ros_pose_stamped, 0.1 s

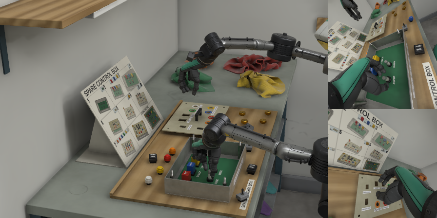R 661 -38 186, 0 -1 -100, 88 -48 1, 26, tips 15 26 124, 24 68 125, 6 67 125, -10 40 66, -21 39 60. L 499 306 61, 0 1 -100, -50 87 0, 30, tips 15 -25 125, 24 -69 125, 6 -70 125, -10 -40 66, -21 -40 59. Base. Camera 162 1782 898, 29 -88 -38, -95 -31 -2
right_pose: {position: {x: 0.6612, y: -0.0381, z: 0.1857}, orientation: {x: 0.859, y: 0.512, z: -0.001, w: 0.004}}
right_gripper: {position: 0.0263}
right_thumb: {thumb_x: 0.0149, thumb_y: 0.0262, thumb_z: 0.1241}
right_index: {index_x: 0.0242, index_y: 0.0678, index_z: 0.1255}
right_middle: {middle_x: 0.0062, middle_y: 0.0672, middle_z: 0.1249}
right_ring: {ring_x: -0.0097, ring_y: 0.0403, ring_z: 0.0657}
right_little: {little_x: -0.0214, little_y: 0.0390, little_z: 0.0597}
left_pose: {position: {x: 0.4990, y: 0.3062, z: 0.0615}, orientation: {x: -0.258, y: 0.966, z: 0.002, w: 0.002}}
left_gripper: {position: 0.0295}
left_thumb: {thumb_x: 0.0149, thumb_y: -0.0247, thumb_z: 0.1248}
left_index: {index_x: 0.0235, index_y: -0.0688, index_z: 0.1254}
left_middle: {middle_x: 0.0060, middle_y: -0.0696, middle_z: 0.1252}
left_ring: {ring_x: -0.0103, ring_y: -0.0403, ring_z: 0.0662}
left_little: {little_x: -0.0215, little_y: -0.0395, little_z: 0.0591}
base: {forward: 0.0000, left: 0.0000, turn_left: 0.000}

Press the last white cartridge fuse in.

right_pose: {position: {x: 0.6609, y: -0.0382, z: 0.1859}, orientation: {x: 0.859, y: 0.512, z: -0.001, w: 0.004}}
right_gripper: {position: 0.0258}
right_thumb: {thumb_x: 0.0151, thumb_y: 0.0270, thumb_z: 0.1236}
right_index: {index_x: 0.0244, index_y: 0.0676, index_z: 0.1255}
right_middle: {middle_x: 0.0062, middle_y: 0.0671, middle_z: 0.1250}
right_ring: {ring_x: -0.0097, ring_y: 0.0404, ring_z: 0.0654}
right_little: {little_x: -0.0212, little_y: 0.0389, little_z: 0.0597}
left_pose: {position: {x: 0.5007, y: 0.3046, z: 0.0739}, orientation: {x: -0.259, y: 0.966, z: 0.002, w: 0.002}}
left_gripper: {position: 0.0299}
left_thumb: {thumb_x: 0.0150, thumb_y: -0.0246, thumb_z: 0.1248}
left_index: {index_x: 0.0240, index_y: -0.0689, index_z: 0.1254}
left_middle: {middle_x: 0.0059, middle_y: -0.0699, middle_z: 0.1252}
left_little: {little_x: -0.0212, little_y: -0.0396, little_z: 0.0592}
base: {forward: 0.0000, left: -0.0001, turn_left: 0.000}
